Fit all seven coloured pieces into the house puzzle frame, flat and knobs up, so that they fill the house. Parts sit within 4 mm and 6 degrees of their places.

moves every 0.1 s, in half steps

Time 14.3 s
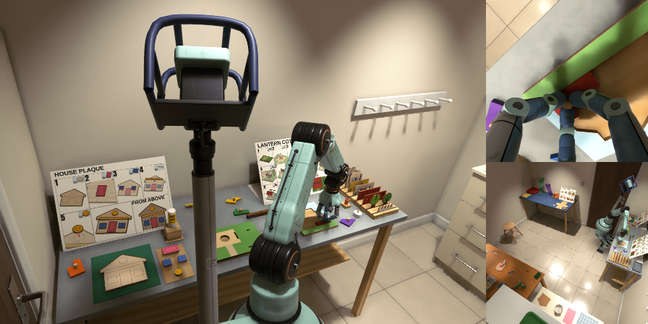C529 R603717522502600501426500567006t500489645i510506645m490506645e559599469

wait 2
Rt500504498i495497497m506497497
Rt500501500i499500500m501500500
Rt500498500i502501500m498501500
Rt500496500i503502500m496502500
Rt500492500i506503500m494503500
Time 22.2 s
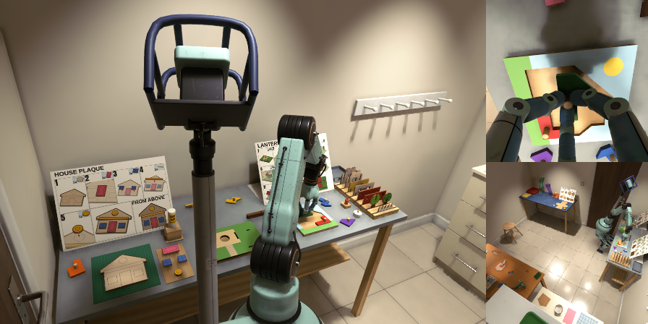C529 R579710524501600500517499599008t500489646i511506646m490506646e546592464

R500520500i498499499
R500522500502498499500t500501499m502499499
R500520500
R500516500i498499499
R500512500t500502499i497498498m503499498
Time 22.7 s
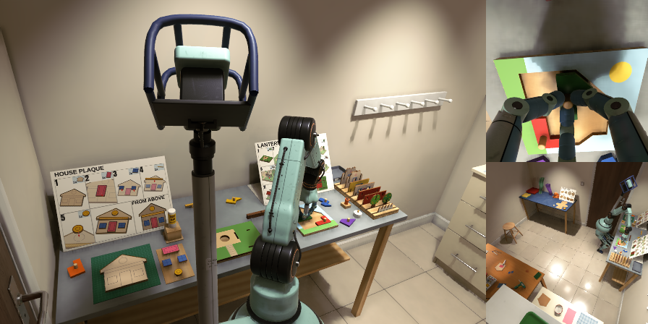C529 R579715524502600501515499599009t500488646i512507646m490506647e547594466

R500512500t500504498i495497497m505498497
R497508500i494497497m506497497
R496504501t500506497i493496496m507496496
Rt500507497i491495495m509496495
R500502500m509495495
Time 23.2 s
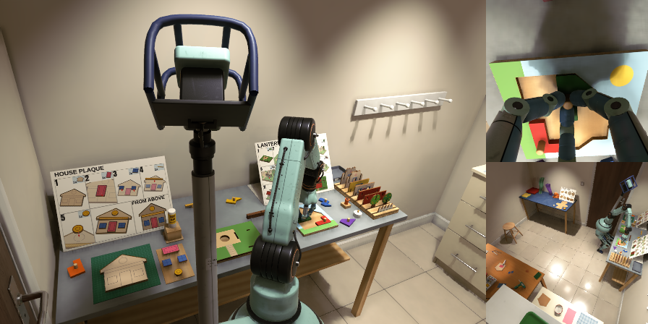C529 R579717524502600501515499599007t500489646i511506646m490506646e547594467

Ri490495495m510495495
hold
Ri491495495m509495495
Ri492496496m508496496
Rt500504498i494497497m506497497
Rt500501499i498499499m502499499
Rt500499500i501500500m499500500
Rt500497500i503502500m497502500
Rt500495500i504502500m496503500
Rt500492500i507504500m493504500
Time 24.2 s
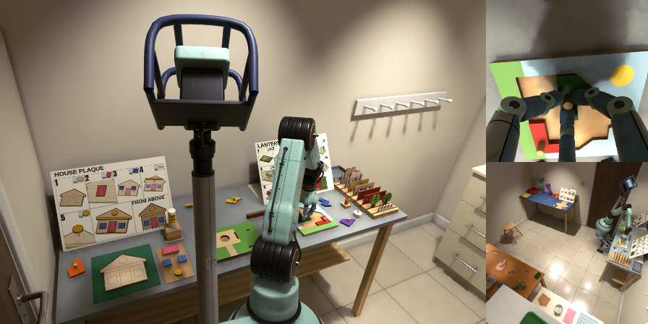C529 R579717524502600501515499599015t500485646i514508646m487508646e547594467

Rt500493501i504503501
hold
R500498500
R500490500
R499480498
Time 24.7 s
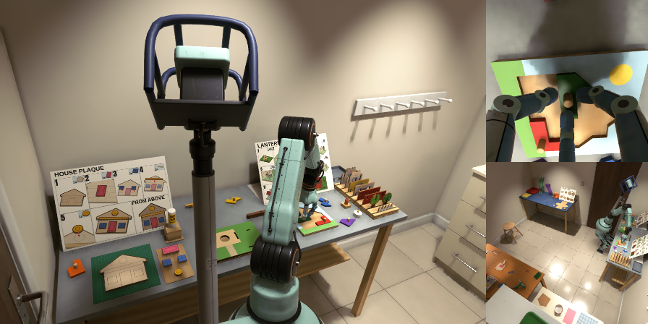C529 R579715524502600501515499599025t500479647i518511647m482510646e547594466

R495470496
R488466494498496501500
R465468483498490501500
R440470470500484500500
R416468457500476500500
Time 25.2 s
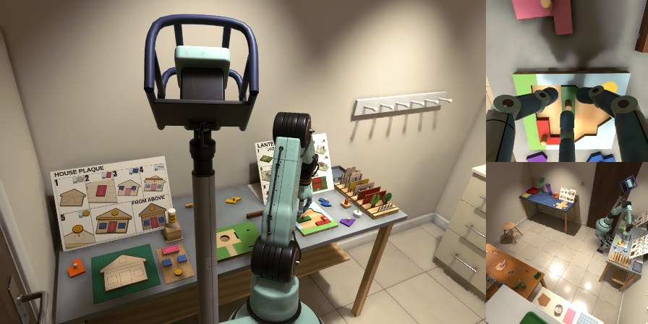C529 R569707519501600501506499600025t500479647i518511647m482511646e541588459

R396466447498470501500
R390472445498468501500
R387476444498468501500
R385484446498468501500
R385492446498468501500
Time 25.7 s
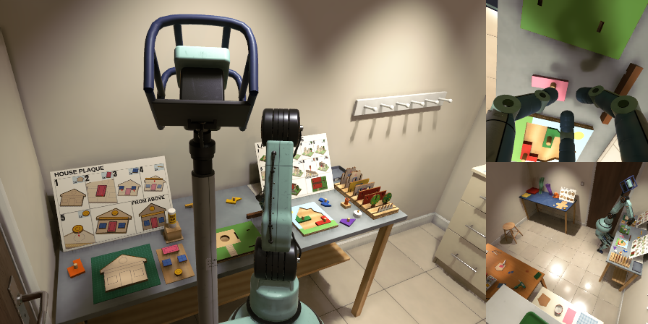C529 R541700505502600501479499598025t500479647i518511647m482511646e530579440

R385496446498468501500
R385498448497468502500
R382500448497466502500
R383502450497468502500
R383502452497468502500
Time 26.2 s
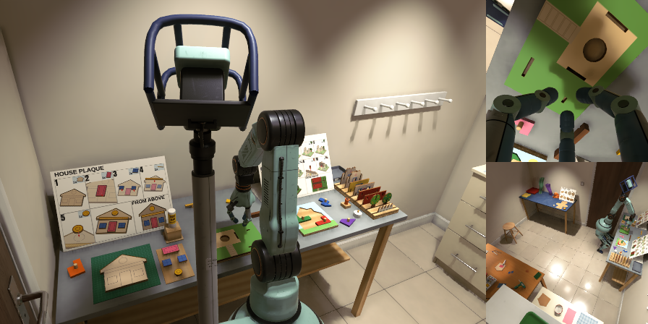C529 R507700489502600501448501585025t500479647i518511647m482511646e528577429

R383500452500468503500
R378500453500466503500
R380500455497466502500
R380502455497468502500
R378502456498468504500
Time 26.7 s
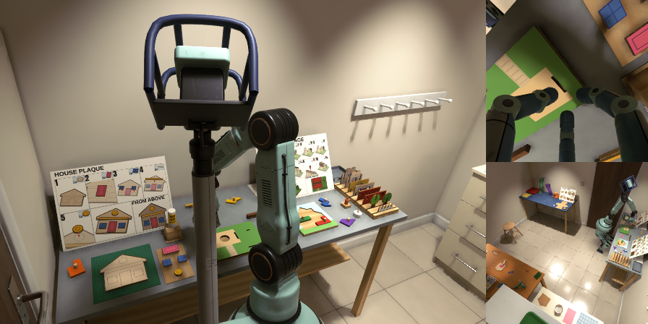C529 R474700476502600501424501565025t500479647i518511647m482510646e524578433

R377500459498468504500
R377500459497468502500
R377502459497466502500
R377502459498466501500
R377500462500468503500
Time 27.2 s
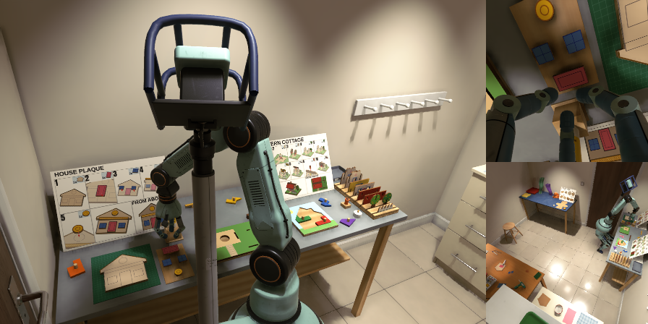C529 R441699464502600501408501538025t500479647i518511647m482510646e508583439

R375502463498468504500
R377502464497468502500
R374504464498466501500
R374508464500466503500
R378514466500468503500
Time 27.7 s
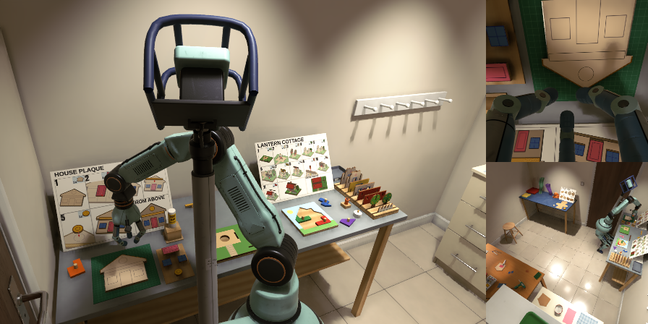C529 R411700455501600500401501511025t500479647i518511647m482510646e485594440

R376520467500468503500
R375528468500468503500
R376532470500468503500
R380532472500470503500
R392530475500472503500
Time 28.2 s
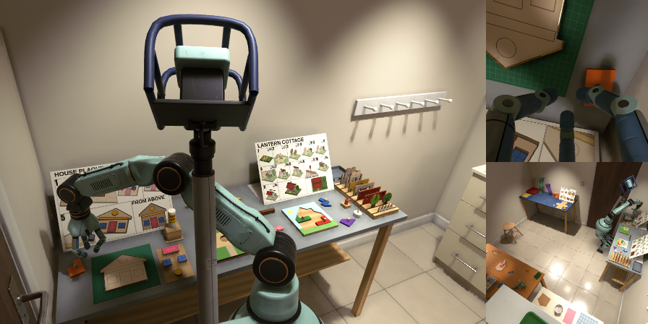C529 R375708445501600500402501479025t500479647i518511647m482510646e460617436

R415526479500478503500
R446520488500486503500
R472512496500492503500
R490504500
R497502500
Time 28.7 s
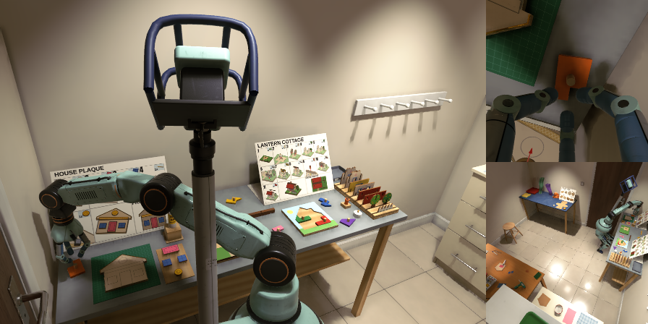C529 R365711443500600500405500470025t500479647i518511647m482510646e450633433

hold
hold
R505502494
R509506486
R511506482
R510510483
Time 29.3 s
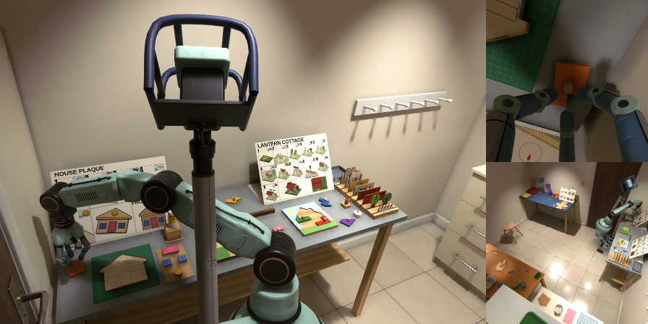C529 R366712440500600500405500470025t500479647i518511647m482510646e451630432

R506518491
R502526496
R500524500
R500516500
R500508500
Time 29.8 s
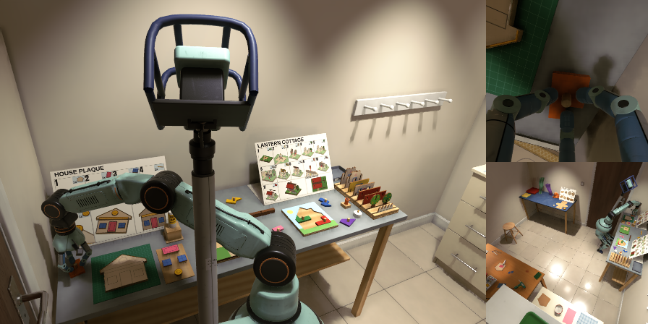C529 R367717439500600500405500470025t500479647i518511647m482510646e451631432

hold
hold
hold
Rt500505500i496497500m503498500
hold
Rt500505500i496497500m503498500
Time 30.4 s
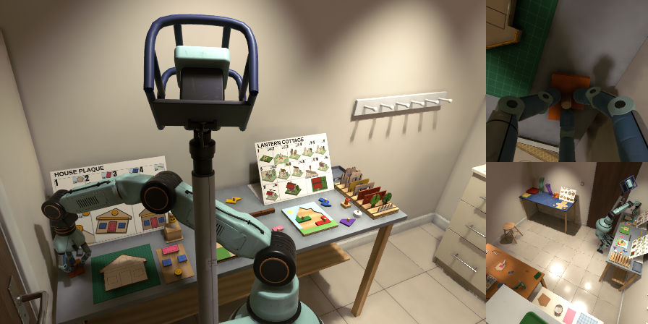C529 R367718438500600500405500470018t500483647i515508647m484509646e451631432

Rt500505500i495497500m504498500
Rm504498500
Rm504498500
Rt500503499i496498498m503498499
Rt500501500i499500500m502499500
R500492500
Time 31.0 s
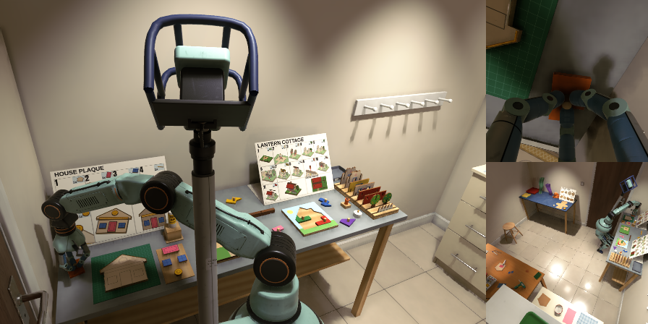C529 R367718438500600500405500470009t500488647i511506647m488507646e451631432

R500480500m502499500
R500464500
R500450500t500500499i499500499
R500456500m502498499
R500478500
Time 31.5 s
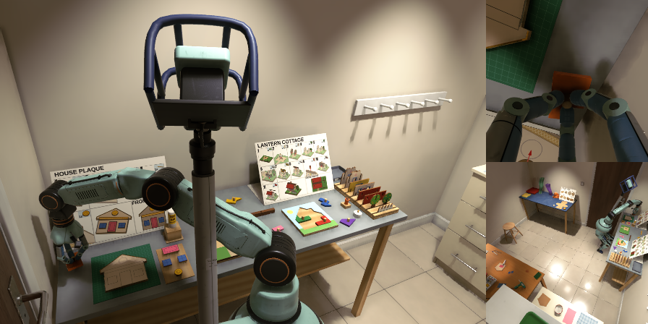C529 R367708439500600500405500470010t500487647i511506647m488507647e452627431

hold
Rm502499499
Rt500501500m503499499
R504496502i499499499
R510490503500502500500
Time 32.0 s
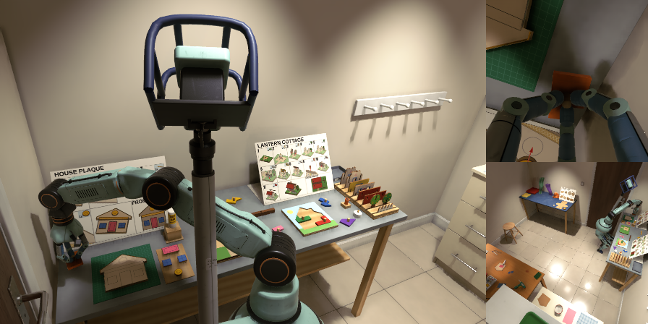C529 R367708439500600500405500470010t500487647i511507647m489506647e452627431

R527482510500508500500
R554476520502514499500
R581478529502518499500t500502499
R603490536499524498500
R616498539499528498500i498500499
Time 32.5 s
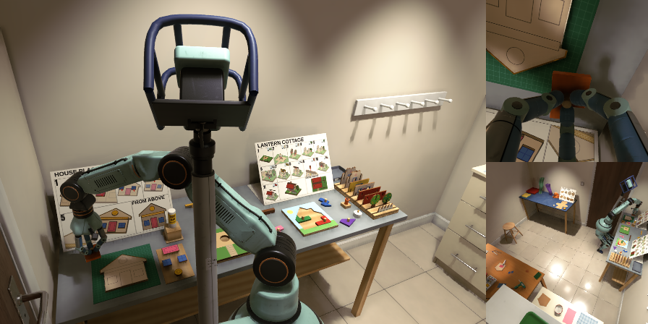C529 R384703445500600500401500484009t500487647i512506646m489506647e466609436

R619498539500528497500t500502500i498500500
R620498541500528497500
R620500541502528499500i498499500
R620500541502528499500m502498499
R620500541500528497500i497499499
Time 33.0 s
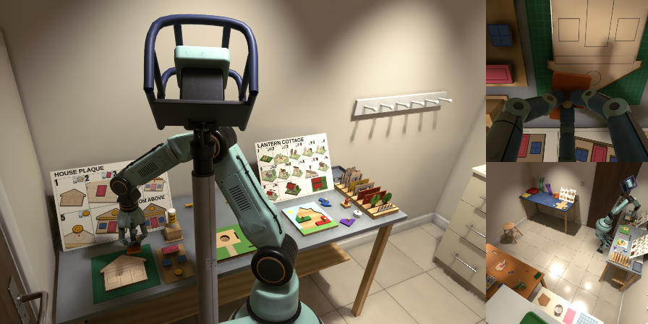C529 R414703455500600501400499508009t500488647i511507647m489507647e489592440

R619500539500528497500
R617500540500528497500t500502499
R617500540500528497500
R618500542500528497500
R617498540500528497500
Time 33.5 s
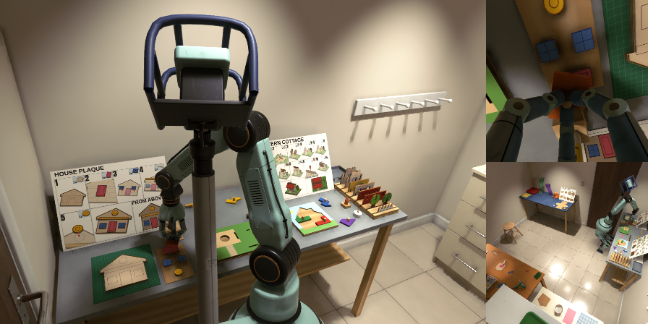C529 R450703468500600500407500537009t500488647i511507647m489506647e509583440

R617498540502528499500t500501499
R618500542502528499500m502498498
R621500542500528497500i498498498
R618500542500528497500
R615500542500528497500t500502499
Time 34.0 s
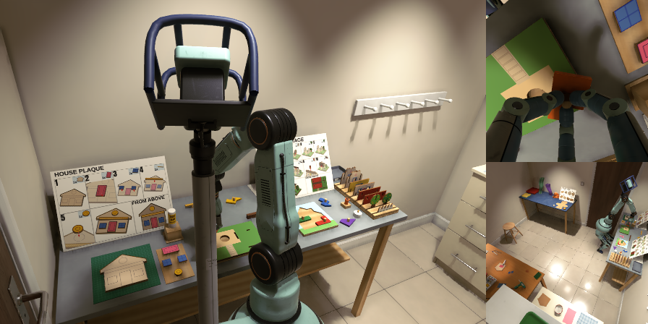C529 R483703479500600500420500560009t500487647i511506646m489506646e524578434

R616498543502528499500i498499499
R619498544503528498500m503499499
R616500543502528496500
R615500542500528497500
R618498545500528497500t500502499
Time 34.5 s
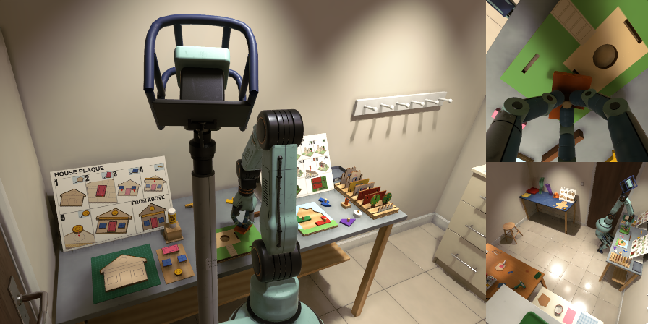C529 R515703491500600501439499579009t500487647i511506646m489506646e528577431

R619498544502528496500i498499500
R619500544502526496500
R618500545500526497500
R619500546502528499500
R619504546503528498500
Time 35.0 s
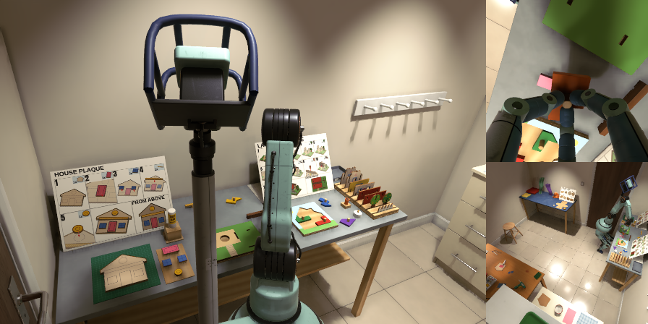C529 R548703502500600501462499593009t500488646i511506647m489506646e531580441

R619508544502528496500
R619512544500528497500i497499499
R611518542500526497500
R593522535502522499500i497499498
R566518526502514499500
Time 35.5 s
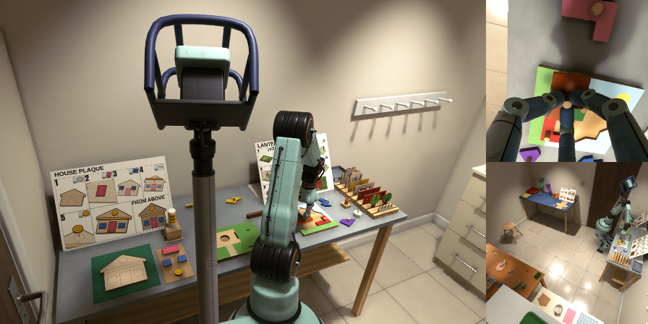C529 R577707513501600501486499599009t500488646i511506647m489506647e543586455

R540512517500508497500
R517506510
Rm504499499
R501500502i498499499
hold
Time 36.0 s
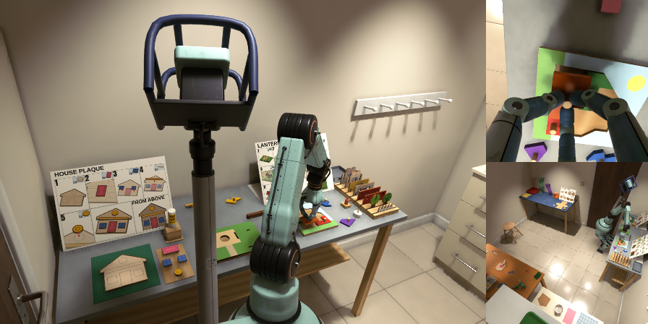C529 R583709515502600502490499599009t500488646i511506646m489506647e546589459

hold
hold
R500508500500506500500
R501518502500510500500
R501520502t500501500i497499499m503498499
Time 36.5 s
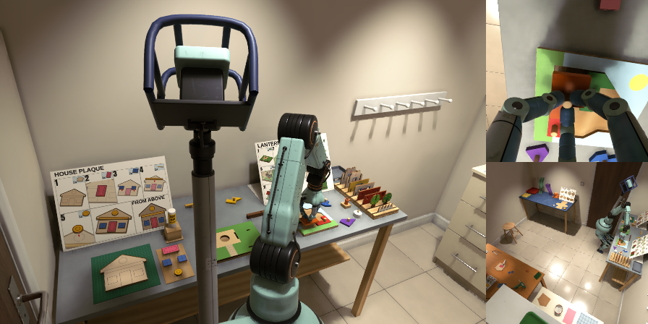C529 R583711515502600502493499600009t500488646i511506647m489507647e546589460

R500520500
R500516500m503498498
R500512500
R501508502
R502504503t500502499
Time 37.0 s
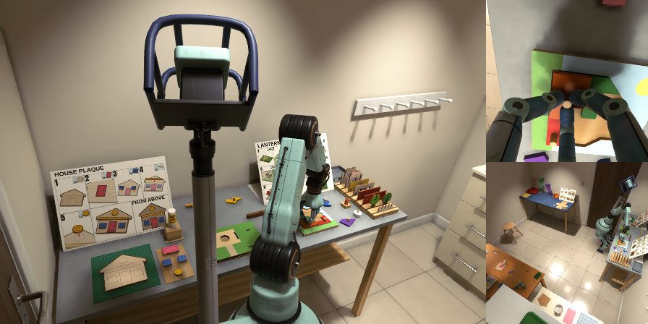C529 R583715515502600501494499600009t500487647i511506647m489506647e547591462

R501506502
R502510499
R500508497
R499504496
hold
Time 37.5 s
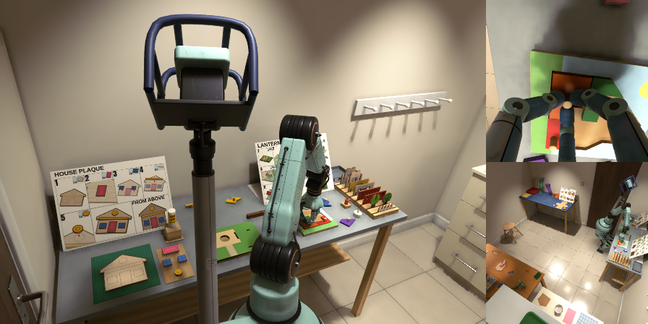C529 R583716515502600502494499600009t500488647i511506647m489506646e548591463

R498504497
R499504498
Rm503498499
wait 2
Rt500491500i505504499m494503499
Rt500490500i507505499m493504499
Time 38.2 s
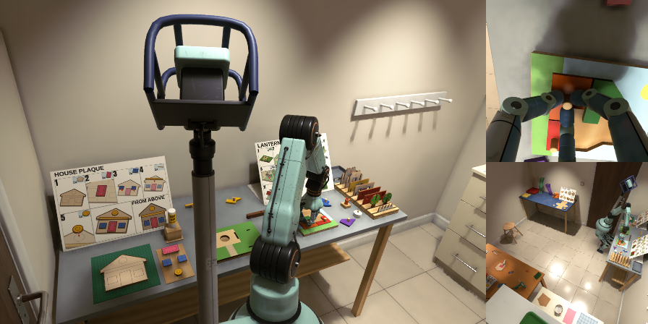C529 R583717515502600502494499600013t500484646i512508646m488507646e548591463

Rt500490500i508505499m492504499
Rt500497500i505502500m495503500
Ri502500501m498501501
hold
R500494500
R500484500
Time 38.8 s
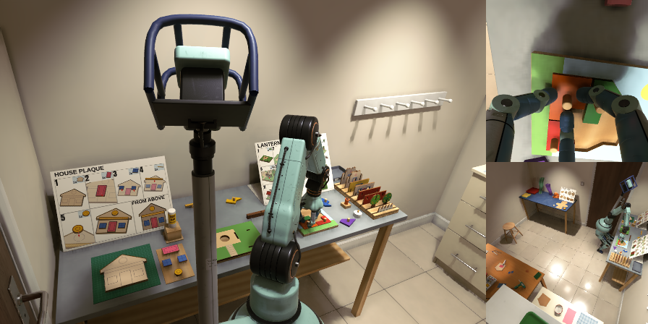C529 R583716515502600502494499600026t500479646i518510646m481511647e548591462

R501474502
R504468505500498500500
R511468519500492500500
R525474541500484500500
R539482563498476501500
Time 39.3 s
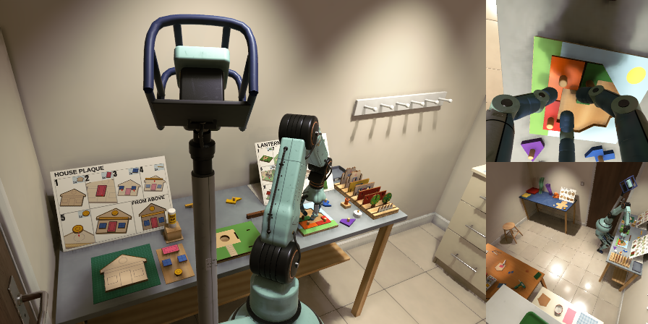C529 R585709518502600502489498599026t500479646i518510646m482511647e548591461

R553488582498468501500
R560492595498462501500
R561498596498460501500
R563506598500460500500
R561514596500460500500
